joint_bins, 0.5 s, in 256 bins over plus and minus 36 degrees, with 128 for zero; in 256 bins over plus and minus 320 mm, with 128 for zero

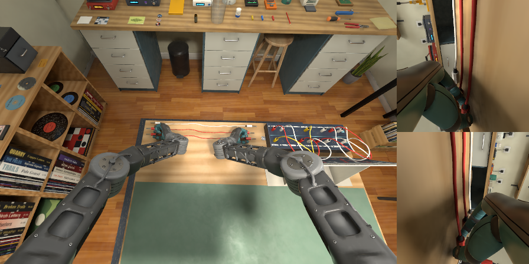R joints 57 13 -119 56 17 -83 69, 564 -267 10, -2 -84 -54, 100 -3 1, 7, tips 14 31 125, 15 63 126, 7 44 74, -10 40 66. L joints 56 6 -118 45 16 -78 64, 593 243 10, 1 85 -52, -100 1 0, 6, tips 15 -32 124, 15 -63 126, 6 -43 74, -10 -40 66. Torso joints 515. Base. Head 0 65. Camera 221 0 837, 42 0 -91, 0 -100 0

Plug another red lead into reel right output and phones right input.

128 128 128 128 128 128 128 0 128 131 127 128 124 127 128 128 128 128 128 127 129 130 128 131 128 127 128 0 128 125 127 129 132 127 128 128 127 128 128 127 128 128 128 128 128 128
